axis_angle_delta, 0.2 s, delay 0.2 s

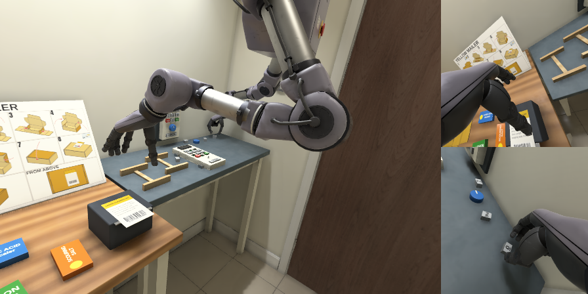R 445 -569 43, 0 0 -100, 94 33 0, 35, tips 15 22 125, 23 72 125, 5 72 125, -11 40 66, -27 37 59. L 260 300 188, 0 0 -100, -100 0 0, 96, tips 15 12 123, 26 -105 124, 5 -106 125, -16 -106 122, -40 -102 103. Base. Camera -168 744 443, 37 -87 -32, -89 -43 13

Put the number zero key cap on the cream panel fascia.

right position: 0.0 0.0 -0.4; rotation: -0.95 0.07 0.31 0.3; gripper: 3.5; thumb: 0.0 0.0 0.0; index: 0.0 0.0 0.0; middle: 0.0 0.0 0.0; ring: 0.0 0.0 0.0; little: 0.0 0.0 -0.1
left position: 0.0 0.0 0.0
base: 0.0 0.0 0.0
